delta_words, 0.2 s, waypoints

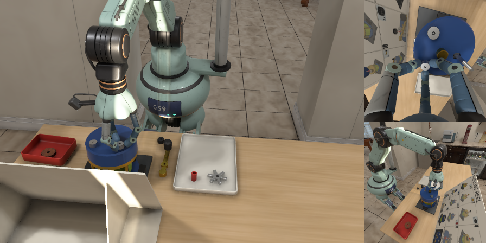R -152 514 656, -1 100 0, 42 1 91, 19, tips 0 -18 146, 15 9 147, -15 9 146. Base. Camera 661, 0 57 82, 100 0 0

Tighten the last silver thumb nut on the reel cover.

R cw 18 close 6t500501500i497498500m503499500 B499500500
